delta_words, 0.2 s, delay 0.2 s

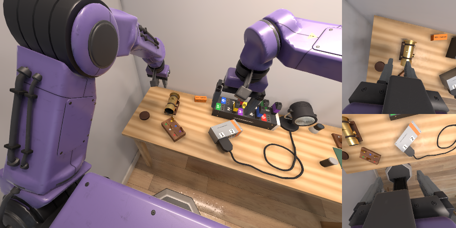R 194 326 276, 0 100 0, 95 0 -31, 94. L -49 442 527, 8 96 28, 96 0 -29, 33. Camera 651, 0 80 60, 100 0 0

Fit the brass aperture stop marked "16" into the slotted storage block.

R right 0 L right 53 down 58 away 23 tipaway 6 tipright 2 close 4
